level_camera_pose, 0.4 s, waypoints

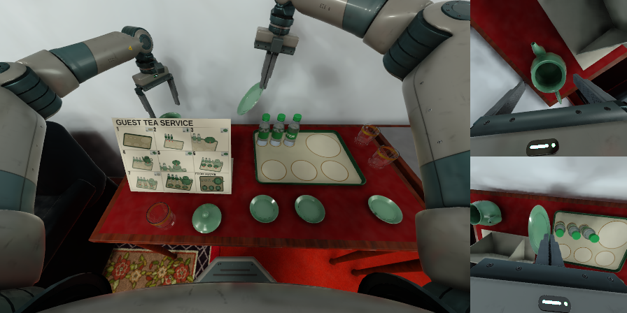R 104 290 602, -15 99 2, 99 16 -7, 2. L -322 404 619, 0 100 0, -53 0 -85, 128. Base. Head 0 50. Camera 593, -1 77 64, 100 2 0
R526572400485599502599516493002 L420601405500600500447500415128 B500500500 E500500

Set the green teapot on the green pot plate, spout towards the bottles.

R567565393485599505594516470000 L419601405500600500447500415128
